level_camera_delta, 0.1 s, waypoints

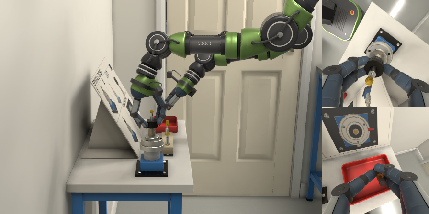R 25 538 1828, -56 77 30, 25 -19 95, 0, tips 0 -7 145, 12 7 146, -12 10 147. L -28 468 1423, 16 98 8, -86 18 -49, 23, tips 0 21 143, 12 -19 146, -12 -20 146. Base. Camera 626, 0 28 96, 100 0 0

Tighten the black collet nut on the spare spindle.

R500500500500500500500t500504499i500498499m500494498 L501500500501555501486t500468483i500525489m500525489 B500499500
